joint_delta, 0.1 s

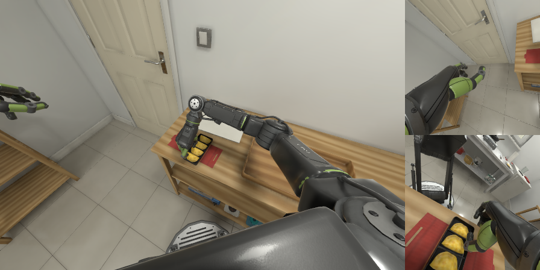R joints 63 20 -68 73 99 -92 -87, 443 -46 65, 0 0 -100, -72 69 0, 23, tips 16 20 107, 17 73 108, 6 43 74, -10 40 66, -21 39 60. L joints -2 111 29 120 98 -71 41, 402 332 376, 1 0 -100, -100 0 -1, 34, tips 70 -73 94, 21 -130 109, 3 -114 125, -17 -82 121, -27 -59 100. Torso joints 448. Base. Head -14 50. Camera 98 -17 593, 62 -16 -77, -24 -97 0

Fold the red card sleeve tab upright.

R500500500500500500500501t500500500i500500500m500500499r500500500l500500500 L500500500500500500500491t488469479i506491492m502465482r499443483l487441490 B500500500 E501500
